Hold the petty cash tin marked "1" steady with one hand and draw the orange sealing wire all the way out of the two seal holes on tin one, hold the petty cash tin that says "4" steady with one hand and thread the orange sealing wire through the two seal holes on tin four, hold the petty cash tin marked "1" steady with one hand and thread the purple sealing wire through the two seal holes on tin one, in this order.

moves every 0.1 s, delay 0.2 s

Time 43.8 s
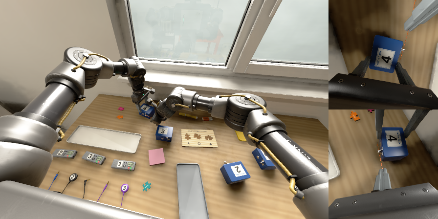C546 R483644370464584541541475588000e563571315 L466641390508600496452500412069e433546341

R492500503
hold
hold
hold
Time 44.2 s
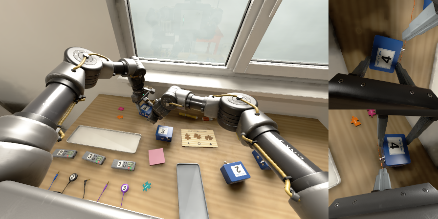C546 R478644372464584541541475588000e557570315 L466641390507600496452500412069e434546341

hold
hold
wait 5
R500499500500500500526 L500499500500500500512
hold
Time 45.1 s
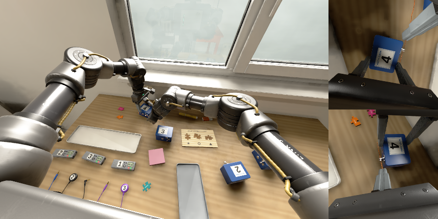C546 R478644372464584541541474587000e557570315 L466641390507600496452500412069e433546341

hold
hold
R501498499 L500498499
R503487496 L500489498
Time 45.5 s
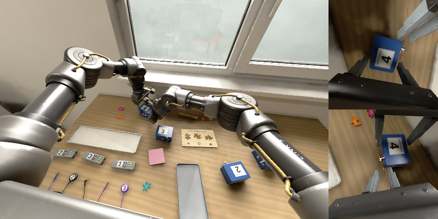C546 R478643372464584541541474587026e557570315 L466640390507600496452500412081e433546341

R507475493 L499479497
R512468489 L498474492
R516468485500499500494 L497474487500500500511
R522471481498497501500 L494477481500499499500
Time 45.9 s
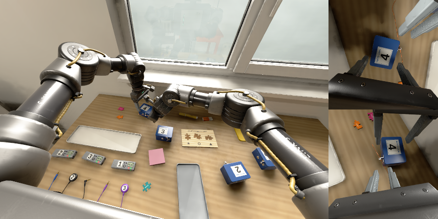C546 R481637369464584542541474587026e560567315 L466635389507600496452500412081e432543341

R527474476496494502500 L492481476499497498500
R533480471495492502500 L490484471499496498500
R538484467495492502500 L489487466499496498500
R542488464495492503500 L488489463498496498500
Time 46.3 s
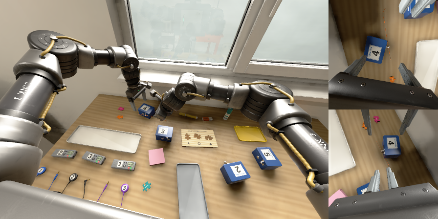C546 R491624360460584537537478590020e574560316 L463626380509599496454500411092e421535339

R544491463495491503500 L487490462498495497500
R543492463494491503500 L488491463498495497500
R543492462494491503500 L487491463499496498500
R543492462495492503500 L487491462499496498500
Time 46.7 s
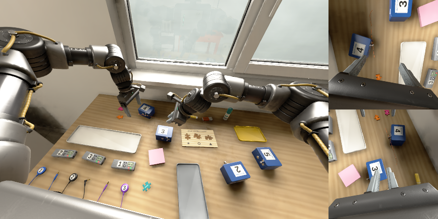C546 R508619346453584527526485595020e596558311 L458621365513599495460501408092e404532334

R544493462495492503500 L488491462498496497500
R544492462494491502500 L488491463498496498500e471496482
R544492463494491502500 L488491463498496498500e472495481
R544491463495491503500 L487491462498496498500
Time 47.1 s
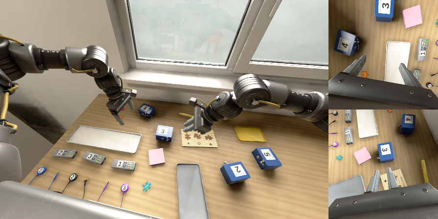C546 R526616330447583515516492598020e618558300 L452617349517598495466501406092e390531327

R541491465495492503500 L488491465498496498500
R526494477496495502500 L493494478499497498500
L497498492
L499501500499500500500
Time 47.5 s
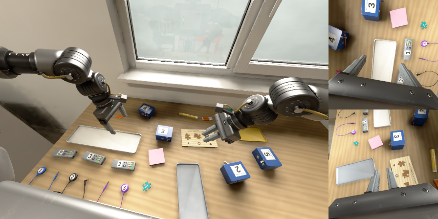C546 R543612315443582504505499600020e635556284 L447613335520598495472501404092e378530319

hold
hold
hold
R501500498
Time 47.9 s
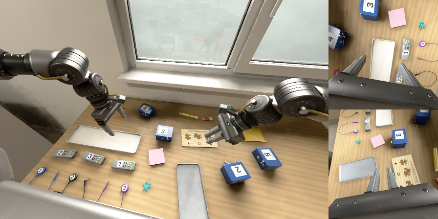C546 R544612314443582502504500600020e637556281 L447613333520598494472500404092e377530317

R501500499 L500500500
hold
hold
hold
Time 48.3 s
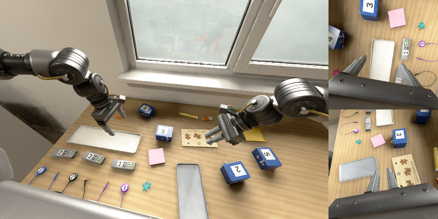C546 R544612314443582502504500600020e637556281 L447613333520598494472500404092e377530317

hold
B498500504
B494500511
B490500519
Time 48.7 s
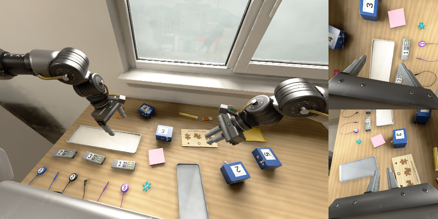C546 R544612314443582502504500600020e637556281 L447613333520598494472500404092e377530318

B486500527
B482499535
L499500499 B478499542
B474499548
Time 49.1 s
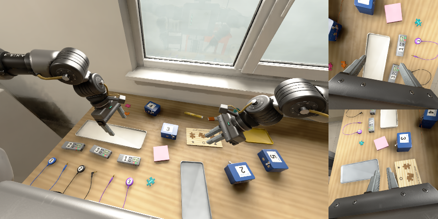C546 R544612314443582502504500600020e638556280 L447613333520598494472500404092e378530320

R499500499 L499500498 B470499555
R499499499 B468498560
R499499499 B466498565
R499500500500499500500 B463498570
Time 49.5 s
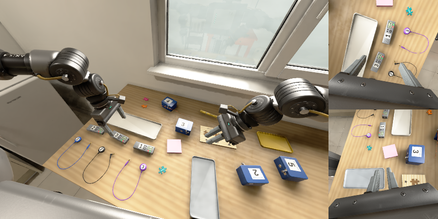C546 R544612314443582502504500600020e639556280 L446613333520598494472500404092e379530322

B461497573
L500499499 B458497578
R500499499 B457497579
B456497580
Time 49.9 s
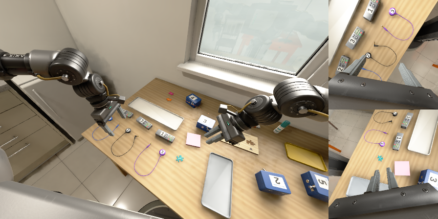C546 R544612314443582501503500600020e639556279 L446613333520598494472500404092e380530323

B456496583
B456496583
B456496580
B457497578
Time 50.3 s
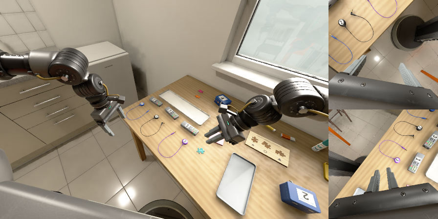C546 R544612314443582502503500600020e639556279 L446613333520598494472500404092e380530323

B459497576
B459497576
B462497572
B464497567
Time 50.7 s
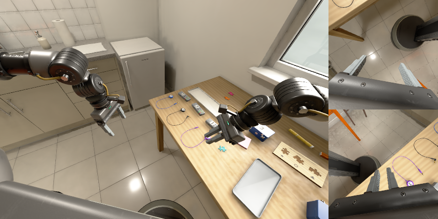C546 R544612314443582502503500600020e639556280 L446613333520598494472500404092e380530323

B466497561
B469498555
R502500500 B473498550
L502500501 B476498544
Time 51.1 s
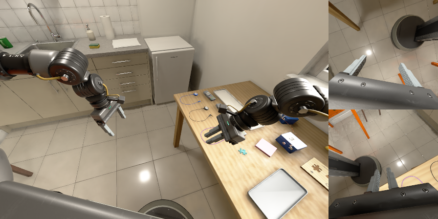C546 R544612314443582502503500600020e639556280 L446613333521598494472500404092e379530322

B480499537
R501500500 B484499529
B488499523
B491499518
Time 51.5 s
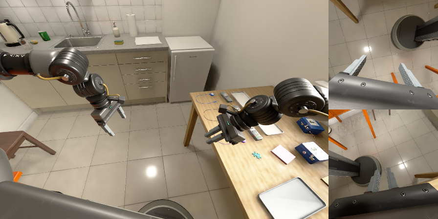C546 R544612314443582502503500600020e638556282 L447613333521598494472500404092e378530319

R501501500500501500500 L501500501 B496499509
L501500501 B497499501
B492499494
B484499485
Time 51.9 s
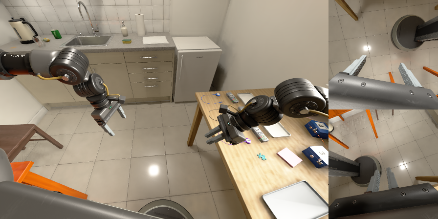C546 R545612314443582502504500600020e638556282 L447613334520598494472500404092e377530318

B476500473
R500498496 L500498497 B468500462
B461501454
L502499499 B455502447
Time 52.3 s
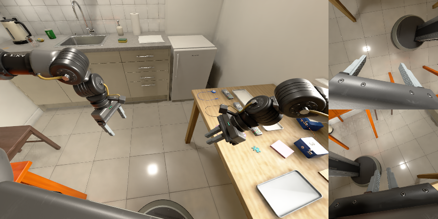C546 R545612314443582502504500600020e637556284 L447613333520598494472500404092e376530317

B449503440
R500499499 B443504435
B438504431
B435505430
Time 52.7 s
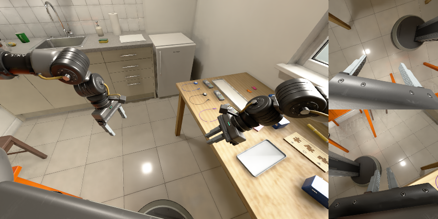C546 R544612313443582502504500600020e636556287 L447613333520598494472500404092e375530317

B432506427
B431506427
B429506428
L499500500 B429506428
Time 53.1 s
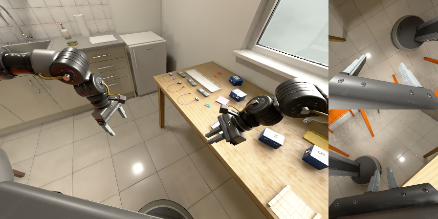C546 R545612314443582502504500600020e636556289 L447613333520598494472500404092e375530318

B430506430
B432505433
B435505437
B440505441
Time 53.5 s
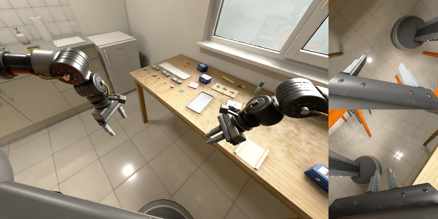C546 R545612314443582502504500600020e636556289 L447613334520598494472500404092e375530319

B444504445
B450503453
B456503458
L498501501 B463503464
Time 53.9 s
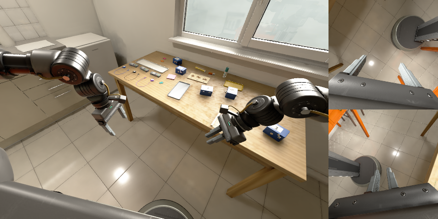C546 R545612314443582502504500600020e636556287 L447613334520598494472500404092e376530319

B470502472
B478502481
B485501488
R498500502 L499501501 B494501495
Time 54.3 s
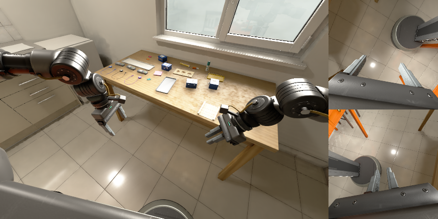C546 R545612314443582502504500600020e637556284 L447613334520598494472500404092e376530319

B503501494
B514501484
B525500470
R503502502 B536499456
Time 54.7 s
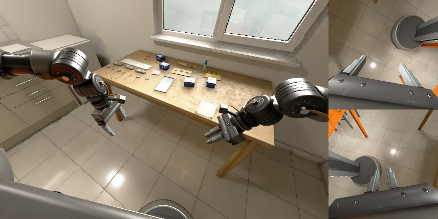C546 R544611314443582502504500600020e637556282 L447613334520598494472500404092e377530317

B546498446
L503500502 B553498440
R501501501 B559497434
L501500501 B563496429
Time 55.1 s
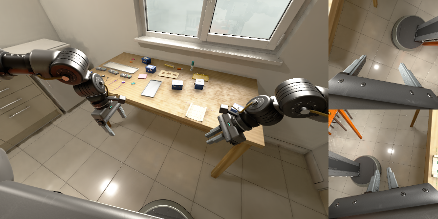C546 R545612314443582502504500600020e636556281 L447613334520598494472500404092e374530313

B566495427
B566495429
B564495432
B560495437
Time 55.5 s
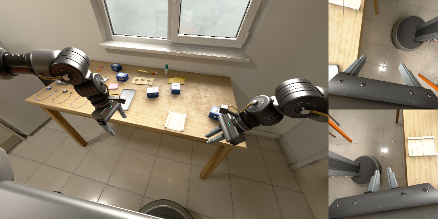C546 R545612314443582502504500600020e635556281 L447613334520598494472500404092e374530311

B554496444
B546496454
L499499497 B538497463
B527498475
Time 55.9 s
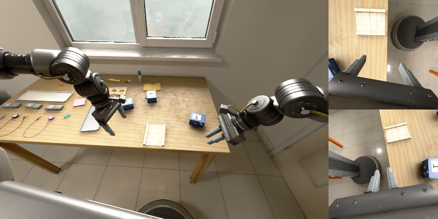C546 R545612313443582502504500600020e636556280 L447613333520598494472500404092e375530313

L498499498 B515498488
R497498498 L497499497
hold
hold
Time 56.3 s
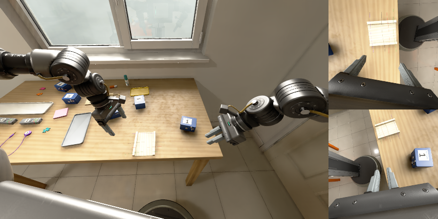C546 R544612313443582502504500600020e637556280 L447613333520598494472499404092e376530316

hold
hold
R479504510 B500500500
R457507518
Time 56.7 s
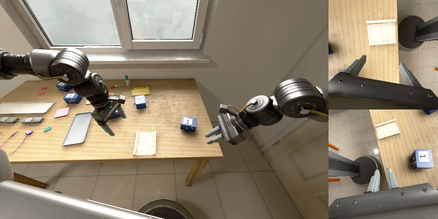C546 R544612314443582502504500600020e637556281 L447613333520598494472500404092e377530317

R446509523500499500500
R446510524
R448510524
R449509523
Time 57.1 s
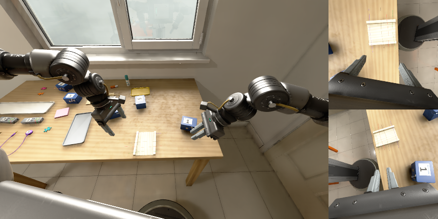C546 R528615322443582501503500600020e626558293 L447613333520598494472500404092e377530317

R449508523
R447509523500499500500
R449511523
R450513523
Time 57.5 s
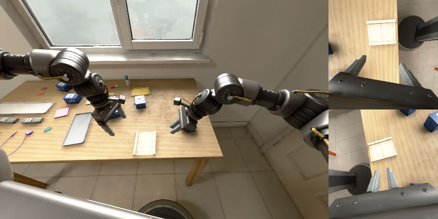C546 R505619332443582501502501600020e605561307 L447613333520598494472500404092e377530318

R452515522
R454520520
R459528519501500500500
R464532516
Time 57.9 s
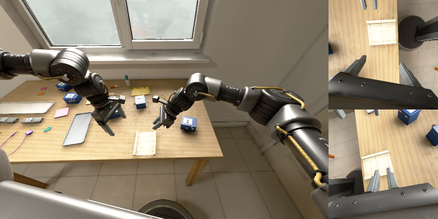C546 R485625342443582500501501600020e582564314 L447613333520598494472500404092e377530317

R478522510
hold
hold
R501499500
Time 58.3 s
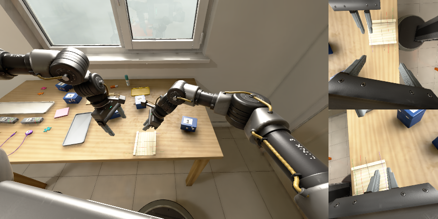C546 R473635347443582500501501600020e565569315 L447613333520598494472500404092e377530317

R500502500
R501512499
R503521498500499500500
R504523497
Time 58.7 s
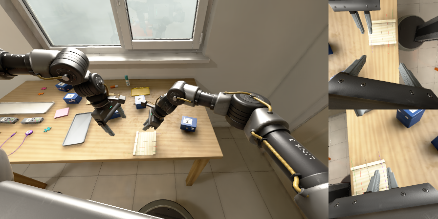C546 R473636347443582501501500600020e564569315 L447613333520598494472500404092e377530317

R503520498
R502516499501500501500
R501513499
R501507500
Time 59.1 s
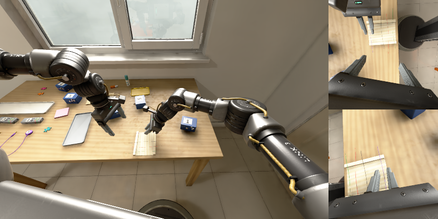C546 R474645346442582500500500600020e565574314 L447613333520598494472500404092e377530317

hold
R500500500
R500500500500500500480
hold
hold
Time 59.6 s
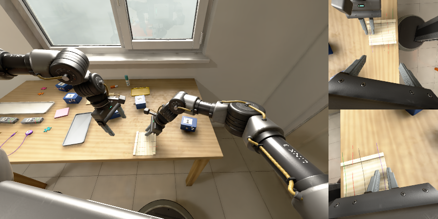C546 R474648346442581501500500600020e565577314 L447613333520598494472500404092e377530317

hold
hold
hold
hold
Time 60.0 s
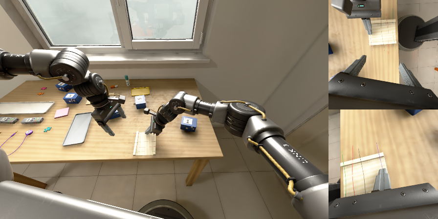C546 R474648346442581500500500600000e565577313 L447613333520598494472500404092e377530317

hold
R499500500
hold
R500500500
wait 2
R500489500
R501478500
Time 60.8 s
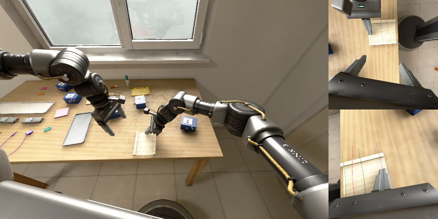C546 R474648346442581500500500600000e565577314 L447613333520598494472500404092e377530317

R506469500
R512466499
R519467499503502499500
R526469498506503499500 L502500500
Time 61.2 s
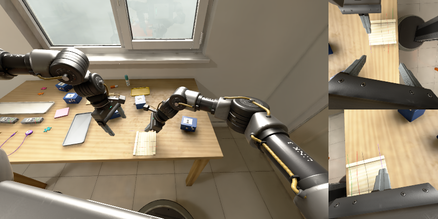C546 R475640346442581501500499600000e567572315 L447613333520598494472500404092e377530317

R534474498508504499500 L507500502
R541480498508504499500 L513501504
R547486498507504499500 L521502507
R551492497507504499500 L529502510
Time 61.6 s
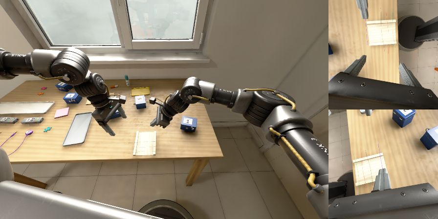C546 R485627346443582509505492600000e581565314 L448613334520598494472500404092e378530318

R553497497507504499500 L538503513
R553499496507504499500 L544504514
R554500496508504499500 L549504516500499500500
R554500496508504499500e549499471 L552504517e551498522
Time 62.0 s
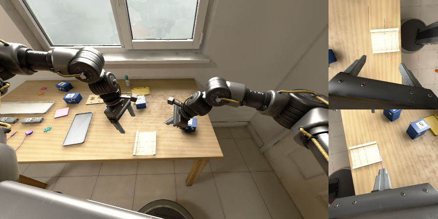C546 R506623344446581522511480598000e602563308 L459614338520598494472500404092e389530326

R554499496507505499500 L553505517
R555499497507505499500 L553505518
R553501497508504499500 L552505518
R552503497508504499500 L552505518501499500500
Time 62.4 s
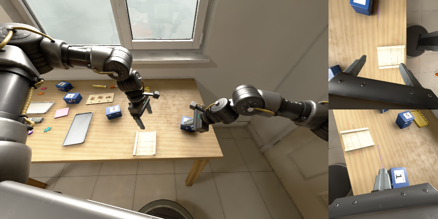C546 R529623342449579535517469594000e622563296 L481616344520598493473499404092e410530335

R550507496507504499500 L551505517
R549511496508504499500 L551506517
R545519497508504499500 L550509517
R540524498507504499500 L550512518
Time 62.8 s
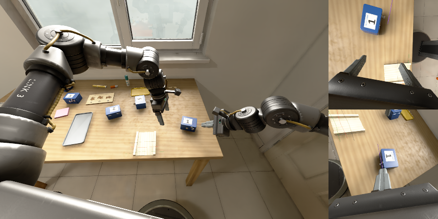C546 R552624341453575547522459588000e638566278 L503619352520598494473499404092e433532339

R524517499504503500500 L547518517
R509507500 L542521516
R500500500501500500500 L525515510501499499500
hold
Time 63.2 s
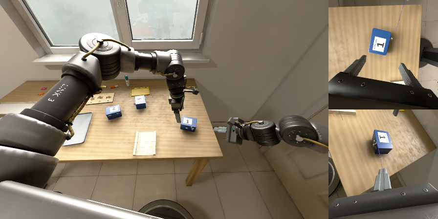C546 R567632340456570556526451583000e646572263 L524624359520598494473499404092e457538338

hold
R499500500
hold
hold
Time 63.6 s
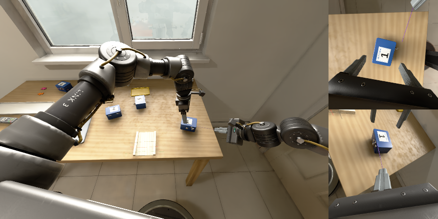C546 R568632340456570556526450583000e647572262 L531628361520598494474500403092e465541336

L500500501
R499500500 L499501501
L499501501
hold
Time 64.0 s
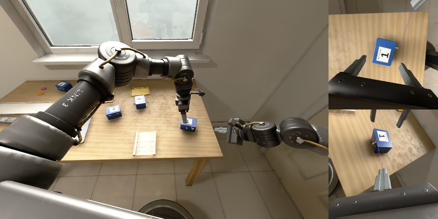C546 R568632340456570556526450583000e647572262 L531628361520598495474500403092e464541336

hold
R500500500
R500504500 L500504499
R500512500500499501500e500503499 L500514499
